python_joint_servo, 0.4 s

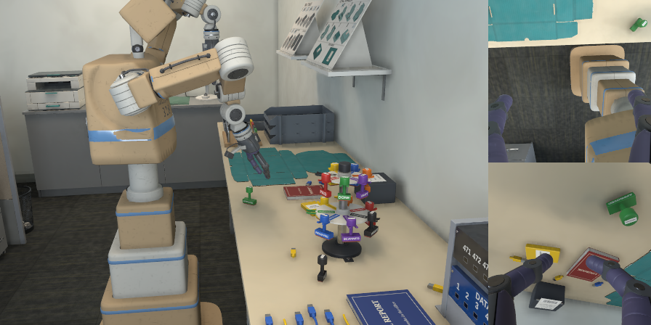R joints 112 12 -121 119 -54 -20 82, 405 -103 143, 41 15 -90, -36 93 0, 37, tips 0 -27 146, 0 26 147. L joints 164 33 -117 120 -76 59 -100, 266 250 412, 0 0 -100, 0 -100 0, 126, tips 0 75 146, 0 -74 147. Torso joints 489. Base. Camera 218 -1570 635, 8 95 -29, 100 -9 -3
right.servo_j([1.956, 0.206, -2.120, 2.082, -0.936, -0.355, 1.431])
right.gripper.move(0.037)
right.move_thumb(0.000, -0.027, 0.146)
right.move_index(0.000, 0.026, 0.147)
left.servo_j([2.865, 0.575, -2.044, 2.100, -1.334, 1.030, -1.753])
left.gripper.move(0.126)
left.move_thumb(0.000, 0.075, 0.146)
left.move_index(0.000, -0.074, 0.147)
torso.move(0.489)
base.move(0.000, 0.000, 0.000)

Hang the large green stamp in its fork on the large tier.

right.servo_j([1.860, 0.082, -2.119, 2.071, -0.840, -0.429, 1.226])
